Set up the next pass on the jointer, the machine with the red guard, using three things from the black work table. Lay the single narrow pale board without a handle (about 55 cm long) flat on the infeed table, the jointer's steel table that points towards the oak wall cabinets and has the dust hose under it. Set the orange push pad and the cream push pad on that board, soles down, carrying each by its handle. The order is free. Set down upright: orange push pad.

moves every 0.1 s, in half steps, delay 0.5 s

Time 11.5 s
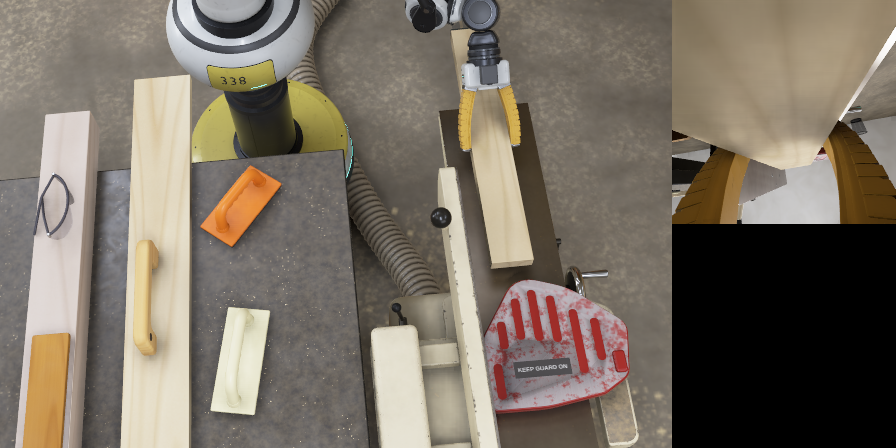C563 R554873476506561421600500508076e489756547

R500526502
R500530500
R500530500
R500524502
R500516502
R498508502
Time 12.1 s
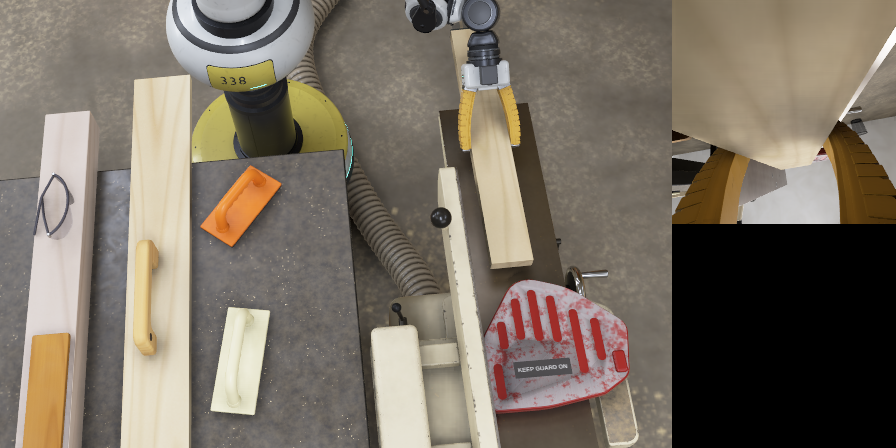C563 R554874476506561421600500508076e490757546

R498508500500500500519
hold
hold
hold
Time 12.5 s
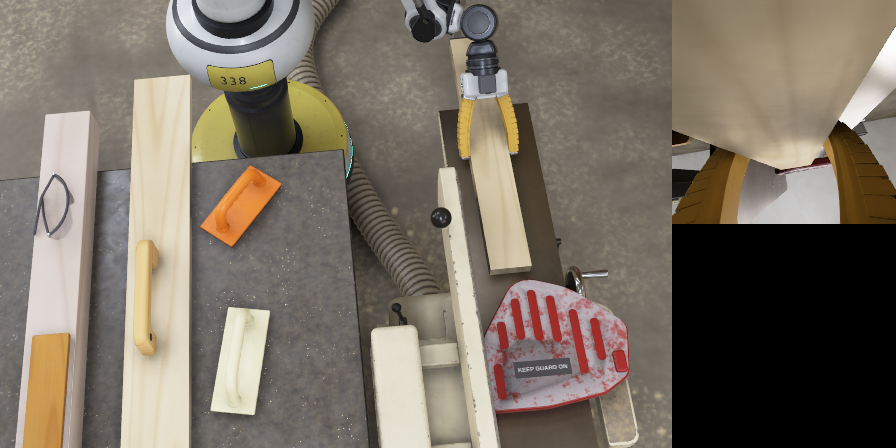C563 R554881476506561421600500508076e494761545

hold
hold
R500500500
hold
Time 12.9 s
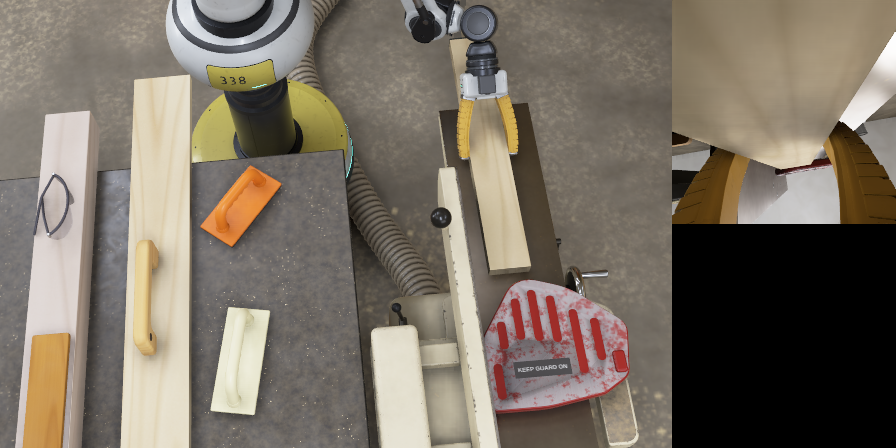C563 R554881476506561421600500508076e494762545

hold
R500480500
R494456500
R476436498500502500500
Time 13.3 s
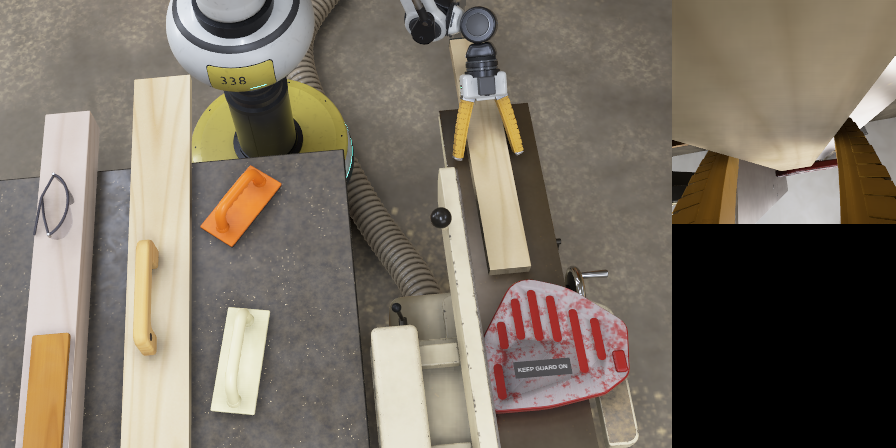C563 R554882476506561421600500508097e494763545

R454426495500504500500
R428424491500506502500
R407426489500512504500
R395436488500518504500
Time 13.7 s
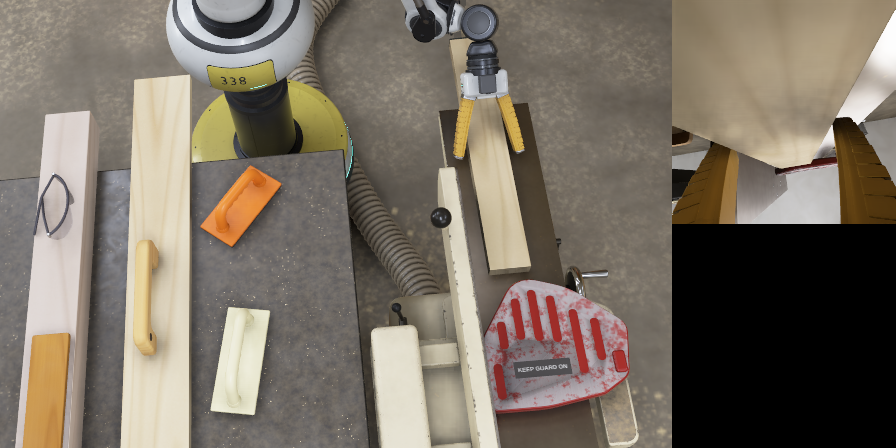C563 R554879476506561421600500508097e493761545

R387444488502524506465
R383454485502526506500
R381462485502528506500
R379468485501528508500
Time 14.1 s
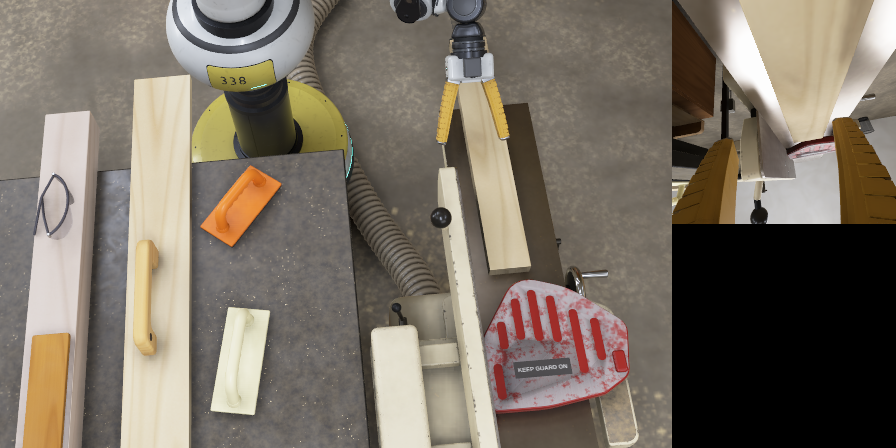C563 R542863475503562422600501504097e481748547

R377470485501528508500
R377472483503528508500
R377474483504528506500
R379476483504526506500
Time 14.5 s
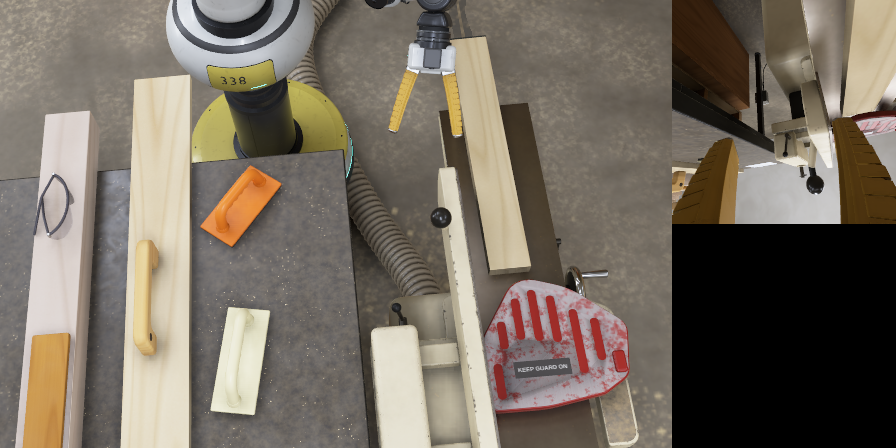C563 R518852472488564424599504488097e465737549

R377478481504528506500
R379482479504526506500
R380486473504524506500
R386490472502518504500
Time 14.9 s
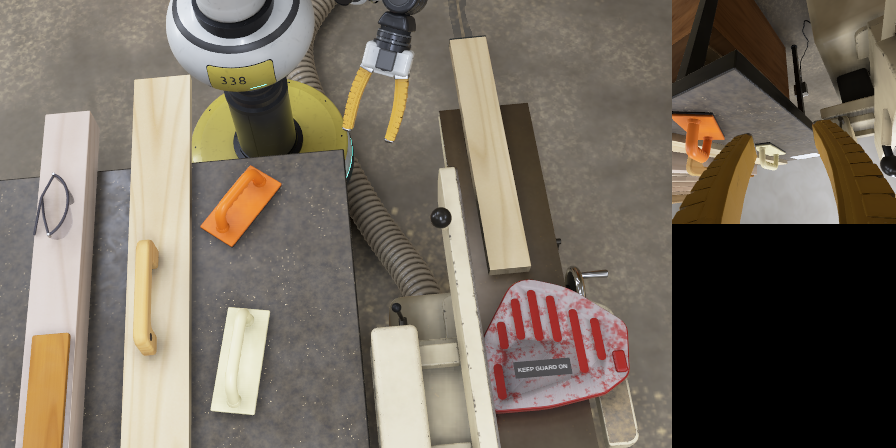C563 R491846469470565430595510469062e452731551

R400494471502512502500
R422500472500508502500
R448502476
R477502486
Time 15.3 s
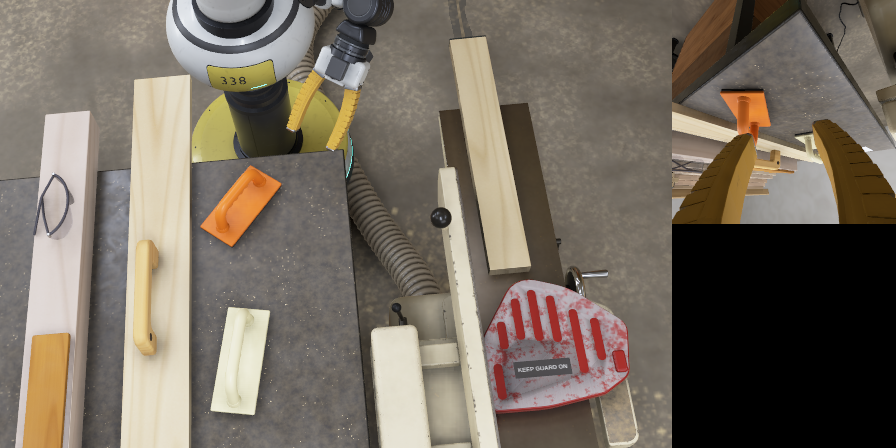C563 R465841465456566439587514452062e440727553

hold
R500500500500500502500
hold
R498502498
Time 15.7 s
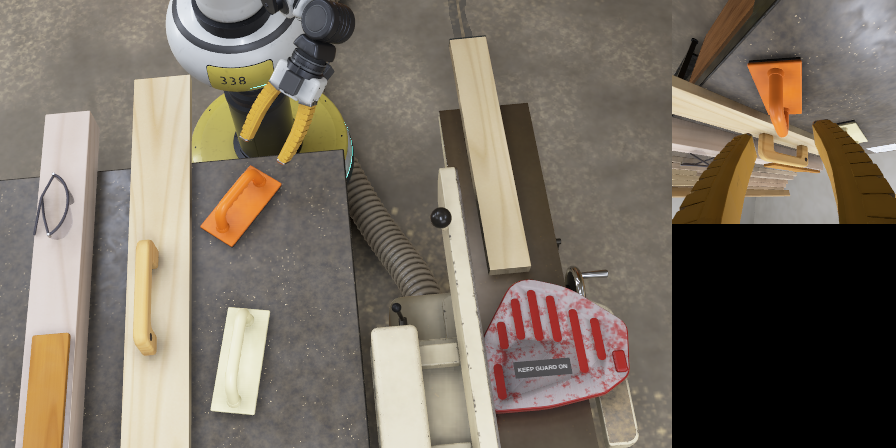C563 R445840459451566444582515446062e433726554

R491510489498500502500
R482522479496500504500
R472534468494500506500
R463542461491500507500
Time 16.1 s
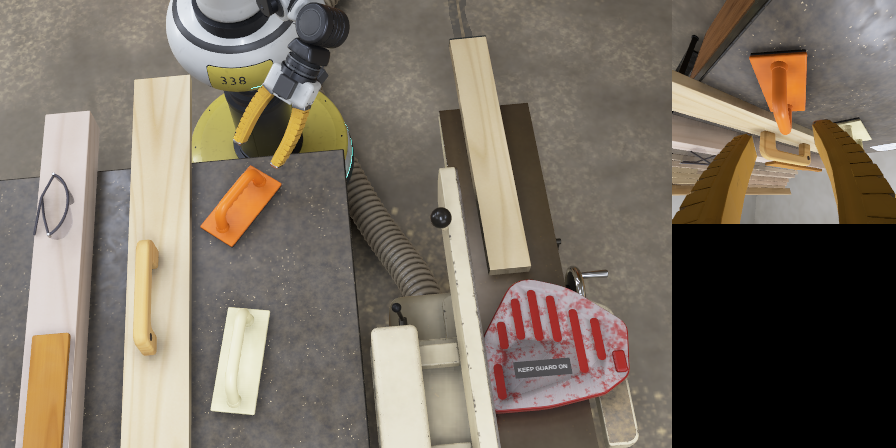C563 R443841458450566444582516445062e433726554

R463540461494500506500
R468534466496500504500
R478524474
R483518483
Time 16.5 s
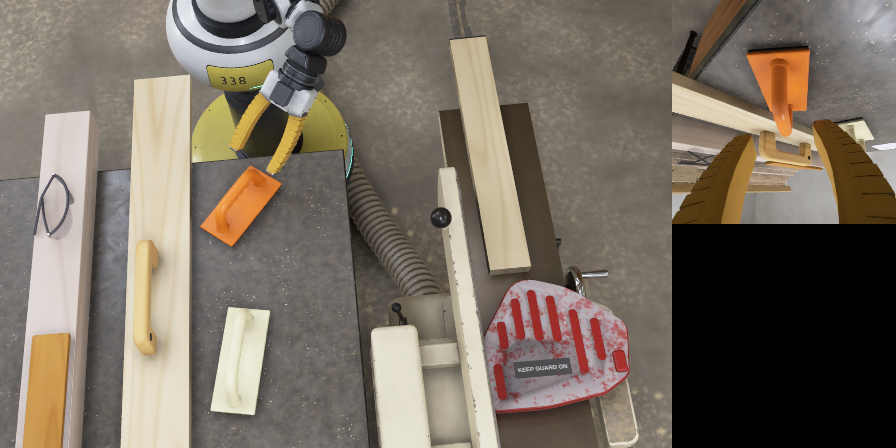C563 R440844455449563442582516445062e435727550

R491510491
R498502498
hold
R500500500500500500460
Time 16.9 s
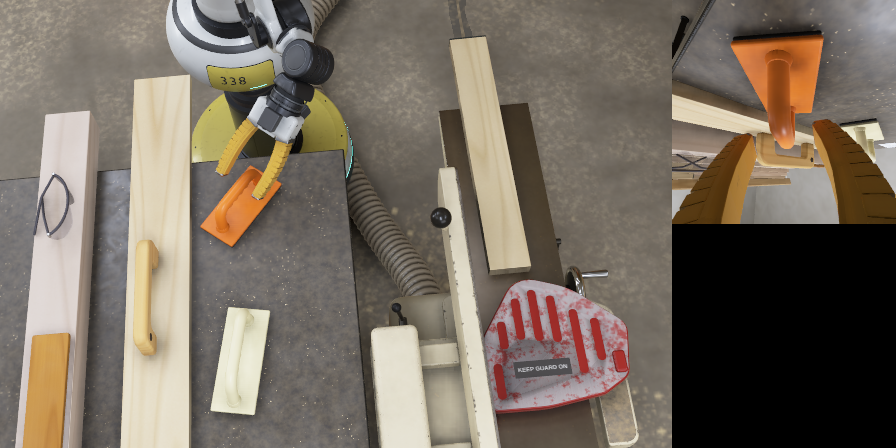C563 R433852447446559439581517445062e441732535

R500500500500500500460
R500500500500500500460
hold
R500500500500500500460
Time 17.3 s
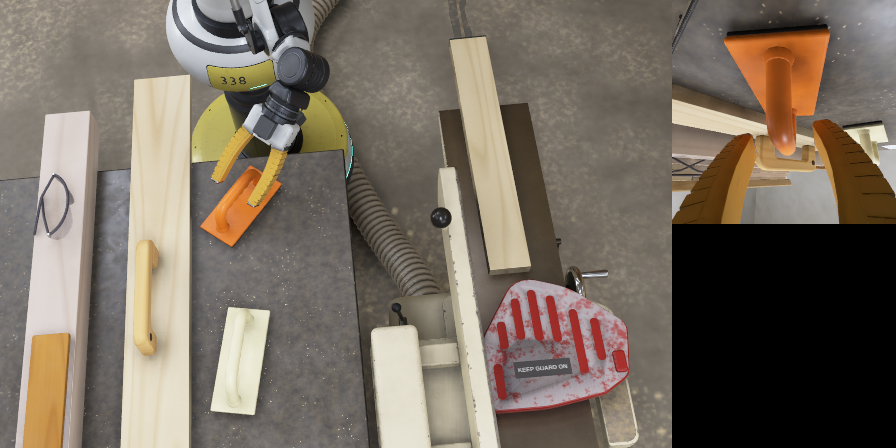C563 R431854445446559439581517445062e441734532

hold
hold
hold
hold
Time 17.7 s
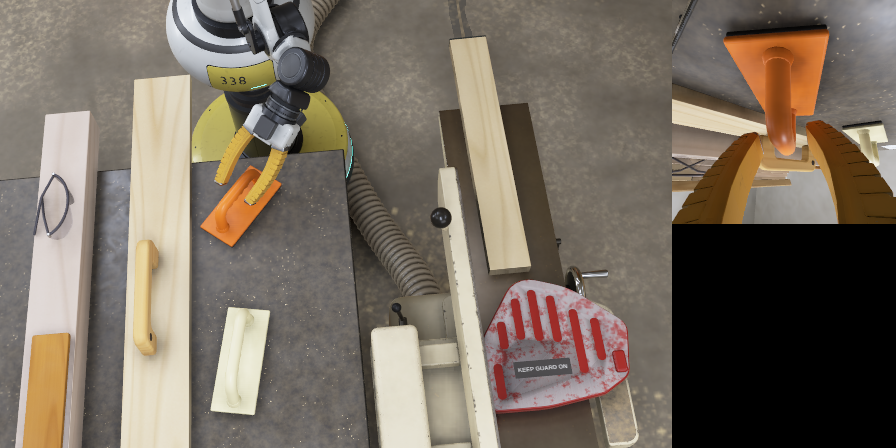C563 R431854445446559439581517445036e441734532

hold
hold
hold
hold
hold
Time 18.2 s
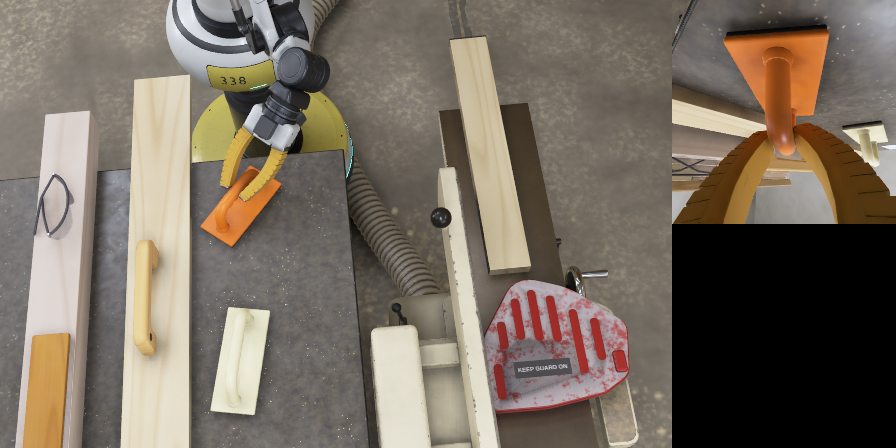C563 R431854445446559439581517445020e441734532

R500484500
R506466500
R522448506
R541436509
R565434513498496502500
R583440516498492502500
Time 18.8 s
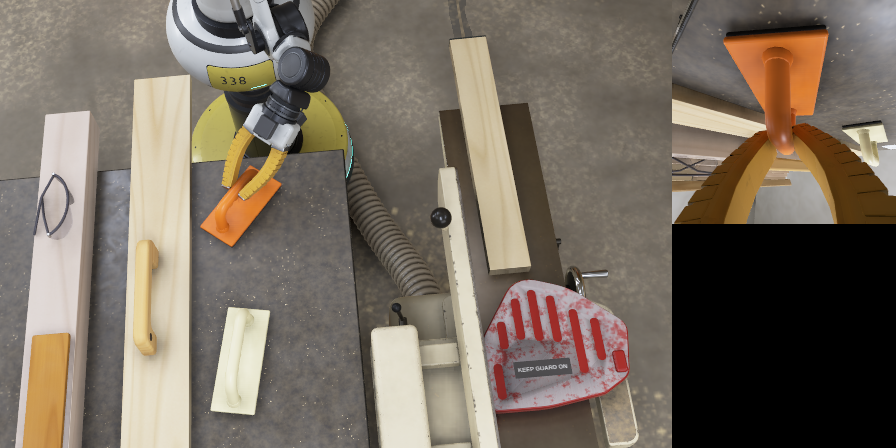C563 R431854445446559439581517444017e441734532

R595452519498488500500
R603462522500486500500
R605474524500484500500
R607482522500482500500
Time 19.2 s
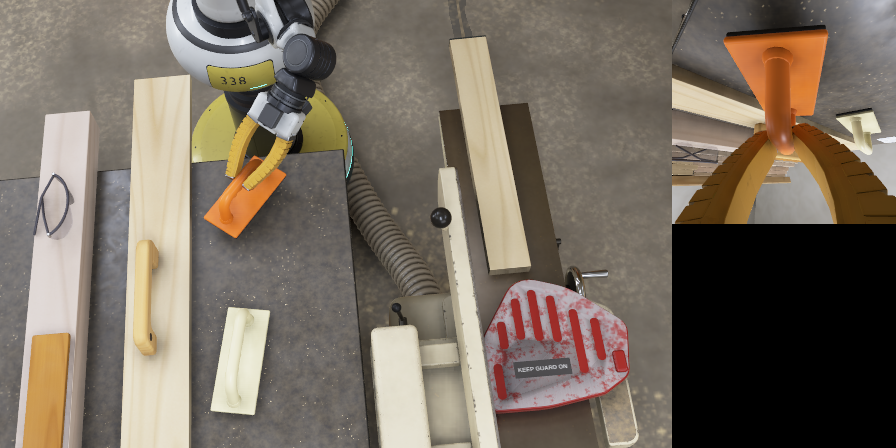C563 R436843446446560440581517444017e437729543

R609488520498480500500
R607492520500480500500
R609494518500480498500
R611494516500480498500
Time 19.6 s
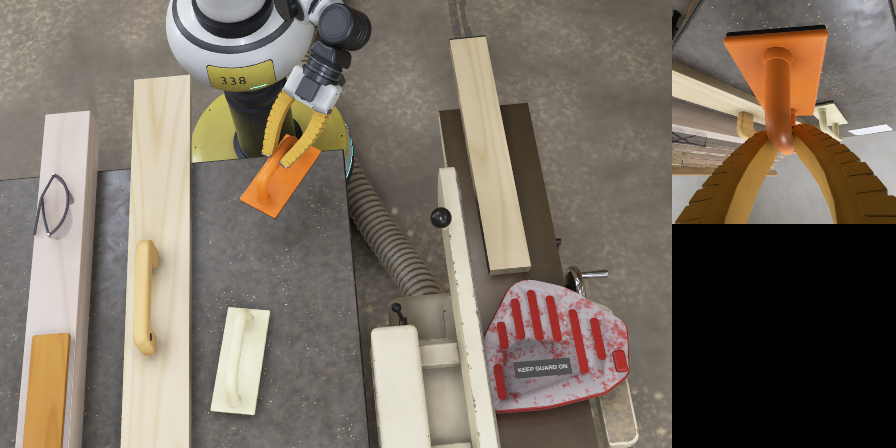C563 R456832450451559436585517450017e436727552

R613496512500480500500
R614498508500480500500
R612498504500480498500
R612496500500478498500
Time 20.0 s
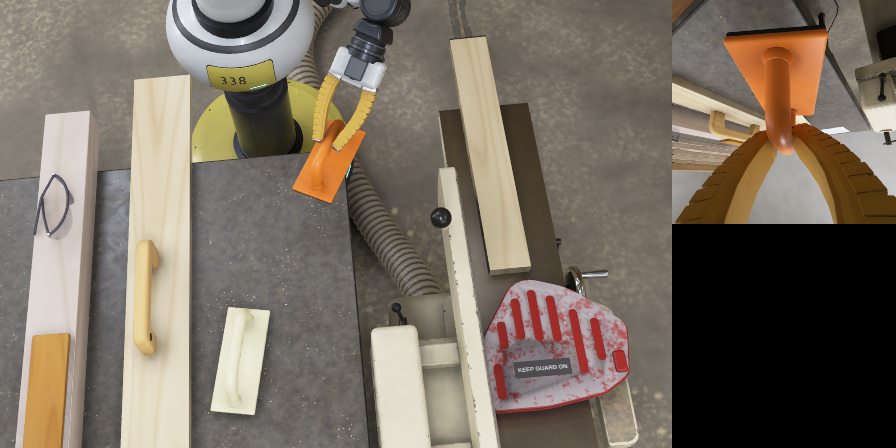C563 R479829455459558430591518462017e441727553

R615498494500478500500
R609502488500480500500
R608506480500480498500
R608514470500480498500
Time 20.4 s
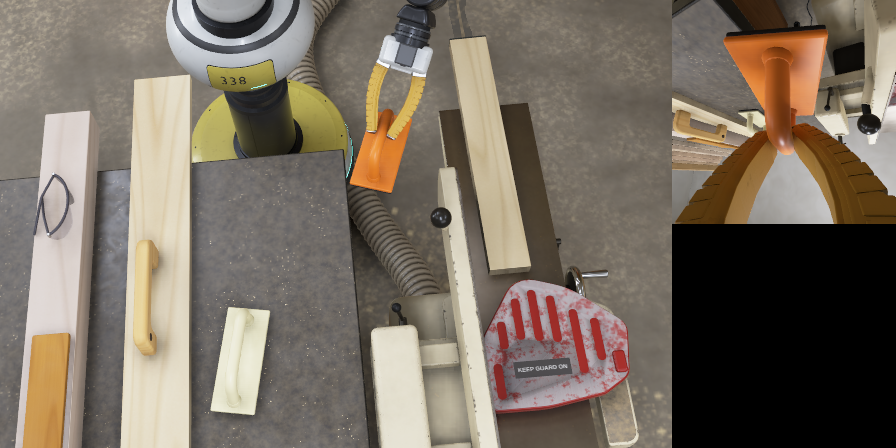C563 R503828458469558425595518475017e449730552

R597528457500480500500
R586542448498482500500
R571556439498484498500
R553568434500488498500
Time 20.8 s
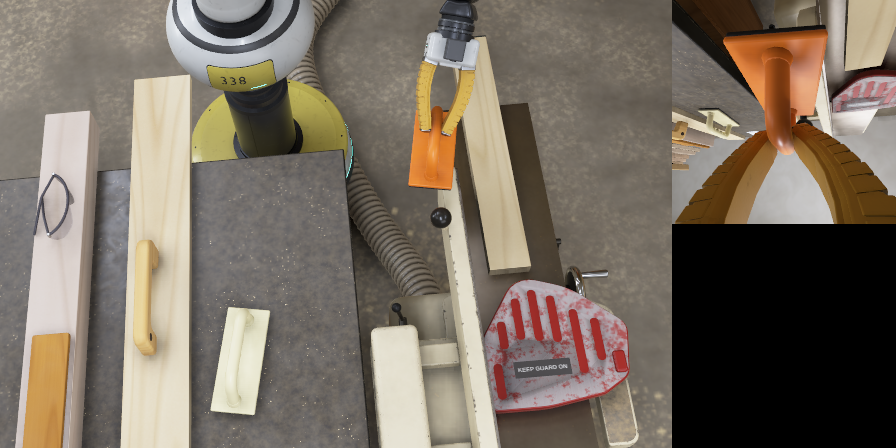C563 R526827457480559422598518489017e458733550

R535570438
R524566448500496498500
R513556465
R503540482
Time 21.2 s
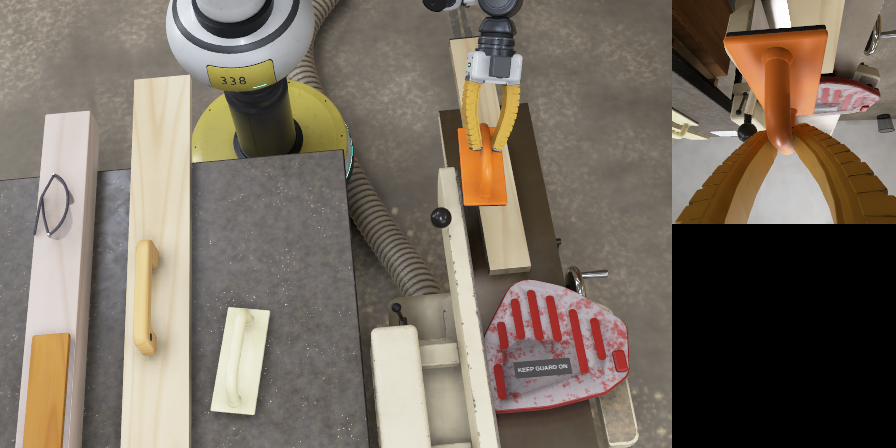C563 R548833449490559420598518502017e471742543

R500520496
hold
hold
hold
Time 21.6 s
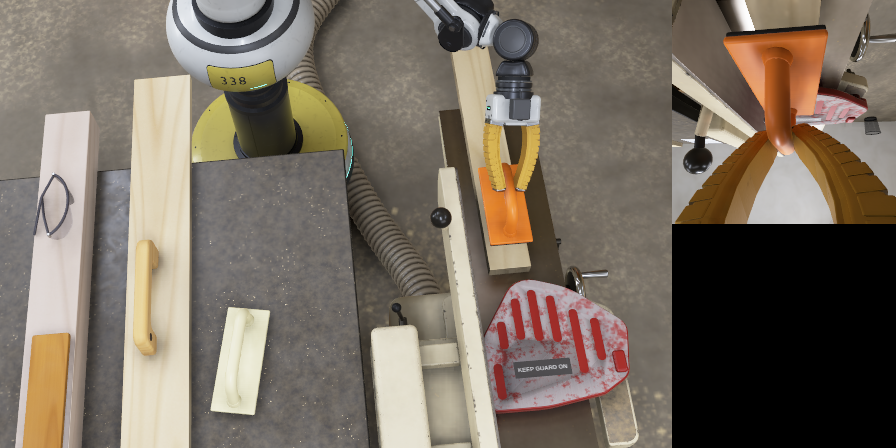C563 R557847436495559419598517507017e481753534

R500512502
R500526504
R500532506
R500532504
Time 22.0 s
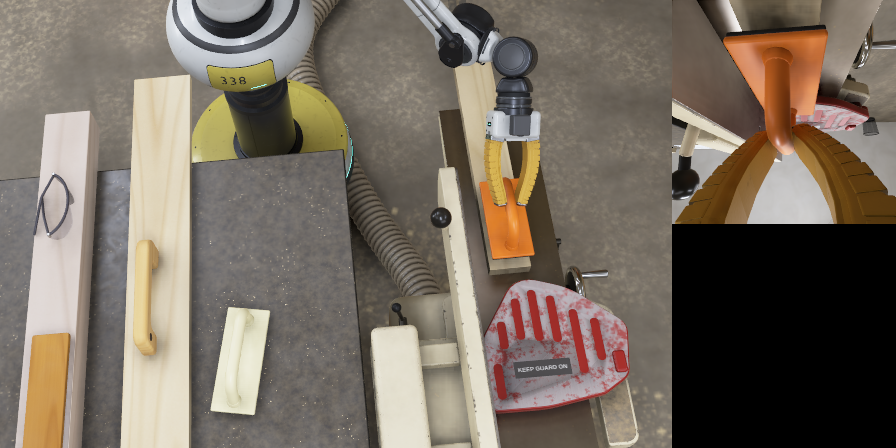C563 R557852434496559419598517507017e483757532

R500526502
R500520502
hold
R500504502502498500540
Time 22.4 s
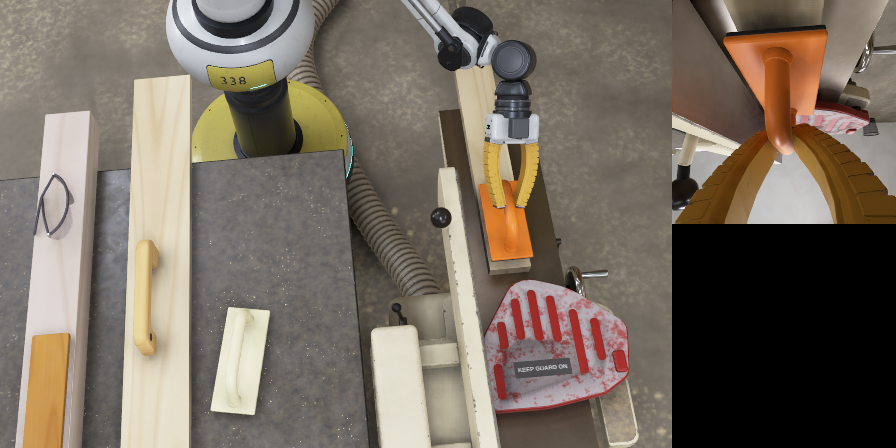C563 R557856434496558419598517507017e484758531

R500504500
hold
R500504500
hold
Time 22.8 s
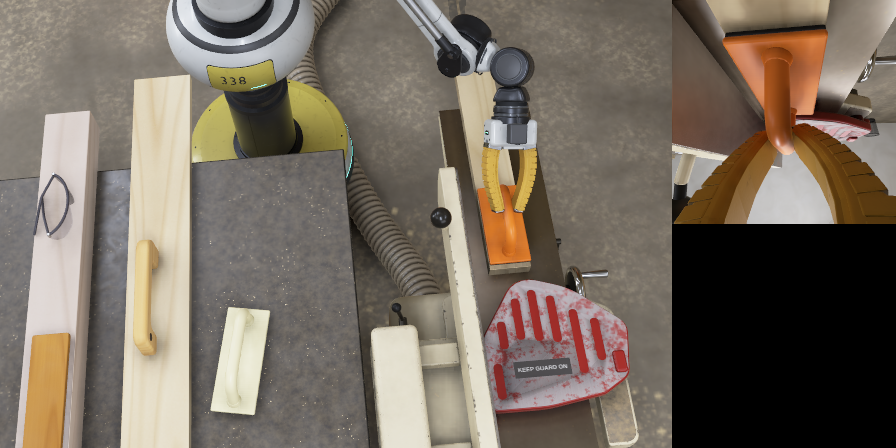C563 R557861434496558419598517507017e486761530

hold
hold
hold
R499484510
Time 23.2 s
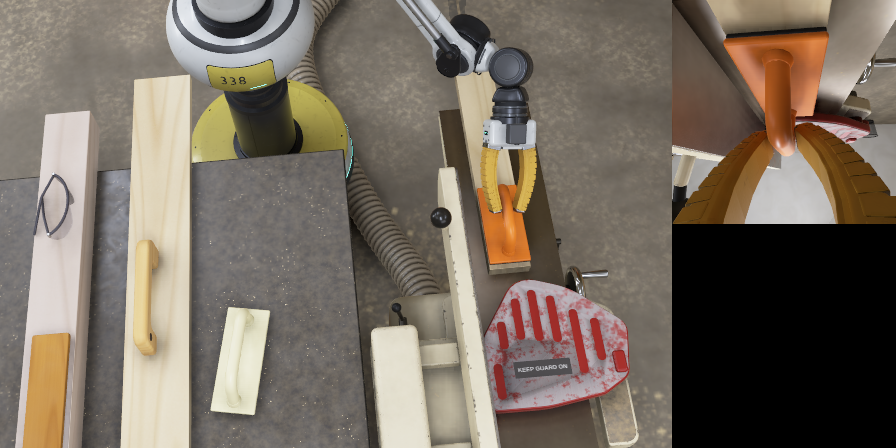C563 R557861435497559419598517508037e486761530

R499466520
R494444528
R486430527
R465420515500502500500
R444418502500502498500
R421430488500504496500
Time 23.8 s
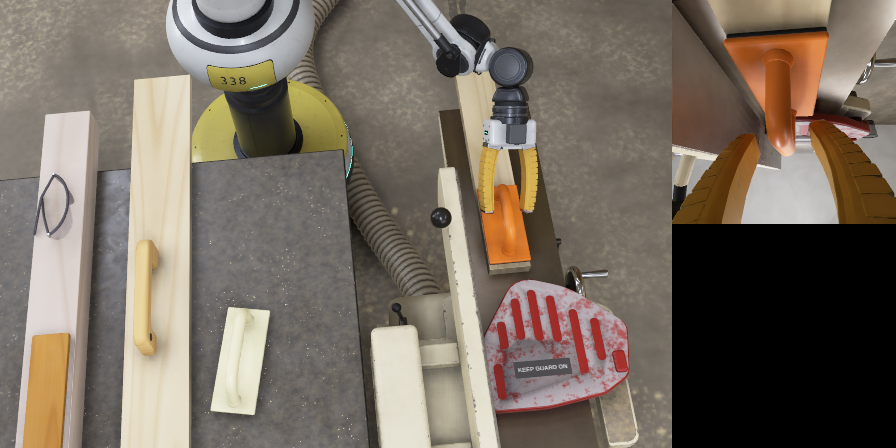C563 R557860435497559419598517508056e486760531

R403444481500504494506
R396458474498506494500
R392468474498506494500
R390476470500506494500
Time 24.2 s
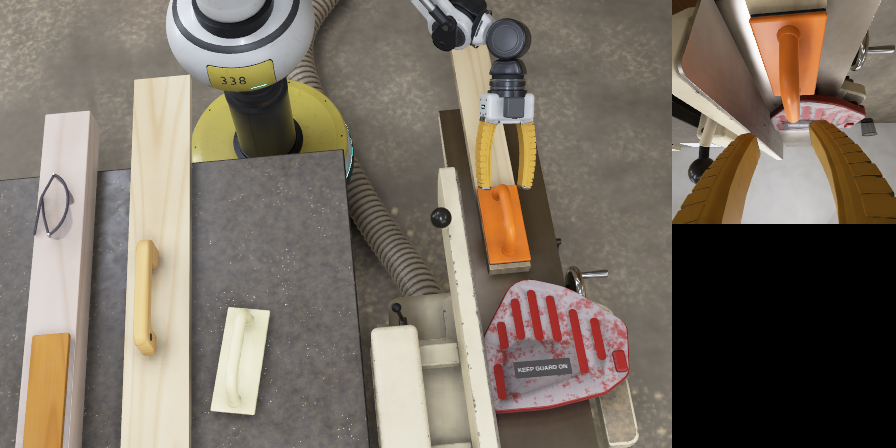C563 R553846440496559419598517508056e478750536

R390480468500506494500
R390488464501508492500
R392494462501508492500
R391500458500506494500
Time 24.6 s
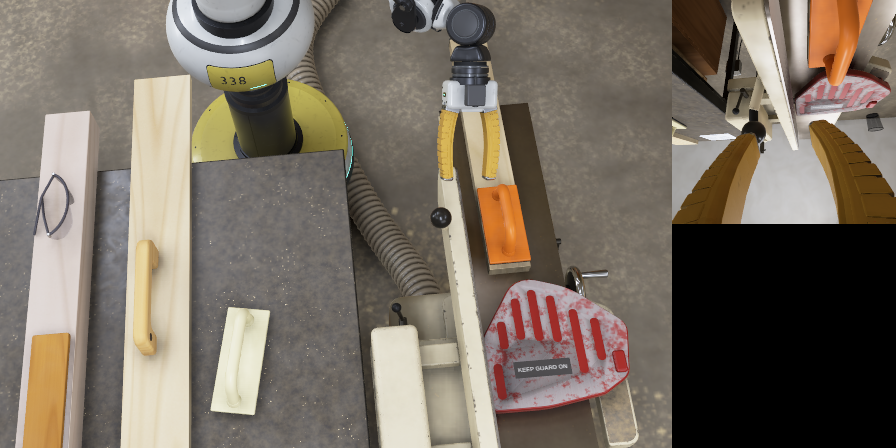C563 R534833437497560420599513505056e462738540

R391502456500506494500
R397506454501506492500
R397510452501508492500
R397512448500508494500
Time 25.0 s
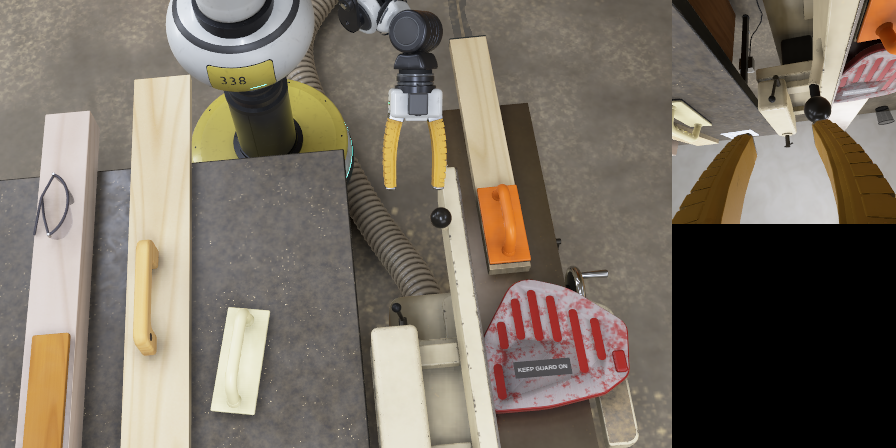C563 R510829430497561421600507501062e448731543

R398514446500508494500
R400516445500506494500
R400518445500506494500
R402520443500506494500
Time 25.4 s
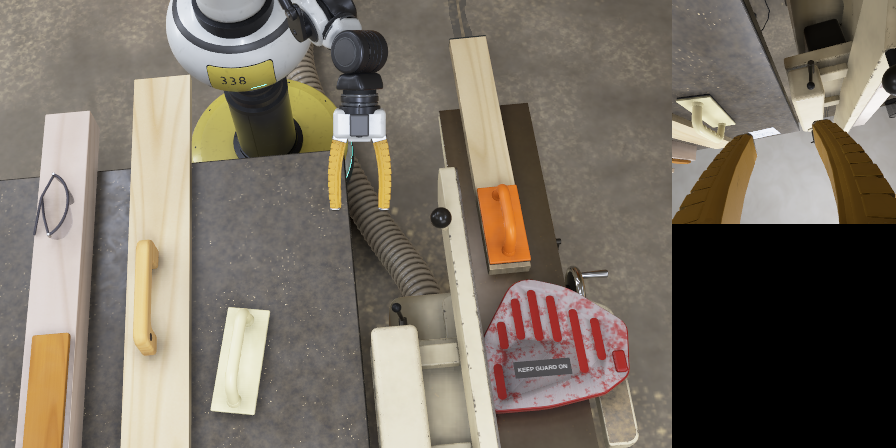C563 R487829420497562421600501497062e439729543

R406520441500506496500
R414518442500504498500
R424518444
R445516456500502500500
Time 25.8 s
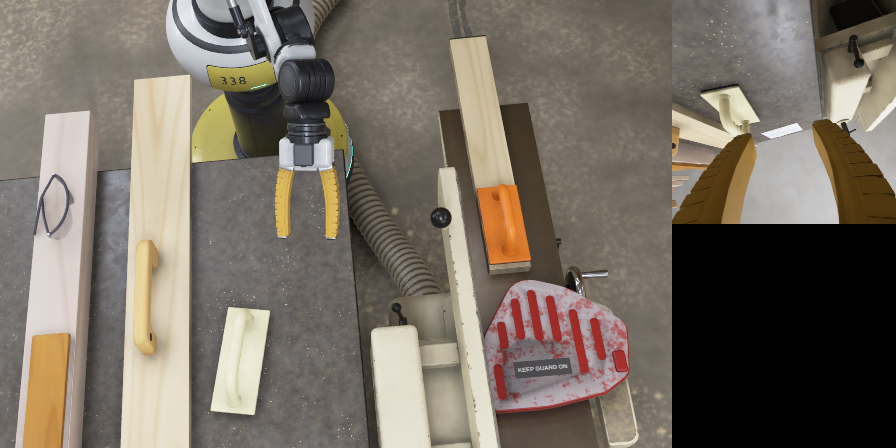C563 R464832409497562422600496492062e434730539

R466510467
R485504483
hold
R500500500
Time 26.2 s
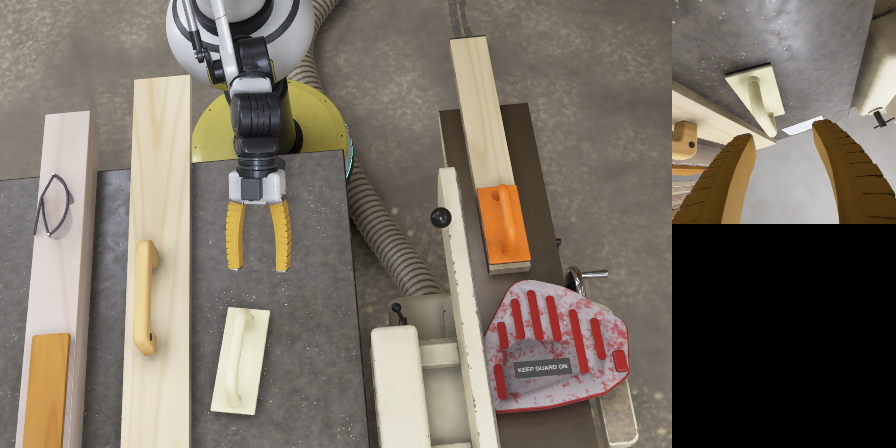C563 R444837396497563422599492489062e430733530

hold
R500502498
R499512484498500500500
R498524466494500500500
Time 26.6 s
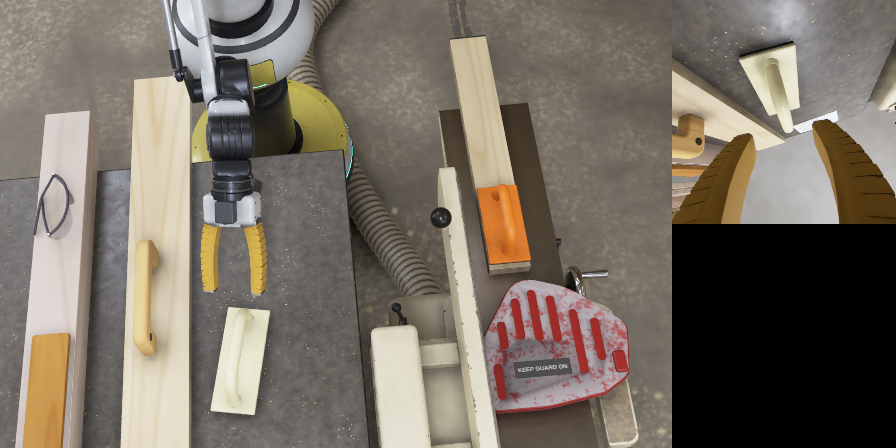C563 R435839389496563422599492489062e428736524

R498536446492500499500
R499544436490500501500
R497546436492500501500
R496540444494500500500
R497528458
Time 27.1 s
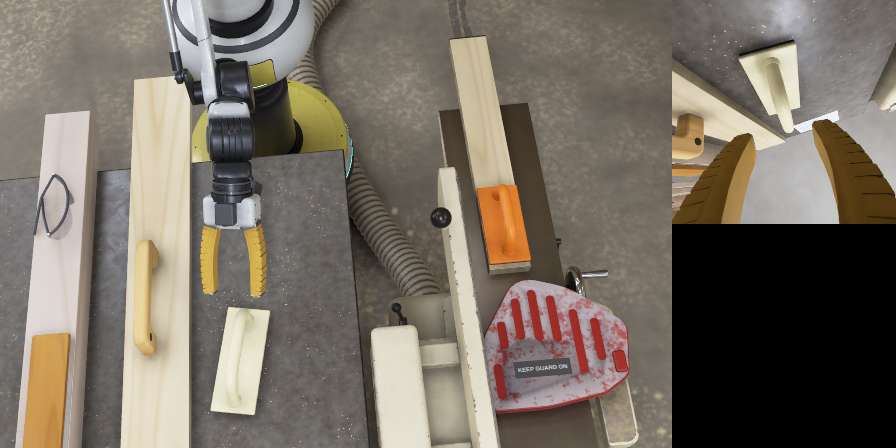C563 R435840388496562422599492488062e428737522

R500520470
R501510484
hold
hold
